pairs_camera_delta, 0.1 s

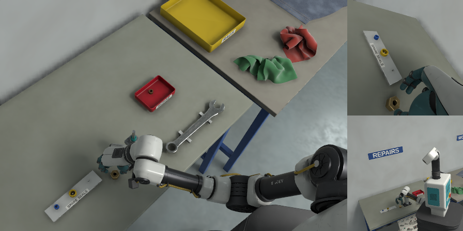R -197 182 1143, -11 49 86, -98 -22 0, 38, tips 15 21 124, 24 73 125, 6 74 125, -10 40 66, -21 39 60. Base. Camera 1157, 11 -49 -86

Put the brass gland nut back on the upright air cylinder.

position x=-1 y=+5 z=+9 rotation rx=+0.1 ry=-0.1 rz=+0.2 thumb thumb_x=+0 thumb_y=+0 thumb_z=+0 ring ring_x=+0 ring_y=+0 ring_z=-1 little little_x=+0 little_y=+0 little_z=+0 | base forward=+0 left=+0 turn_left=+0.0
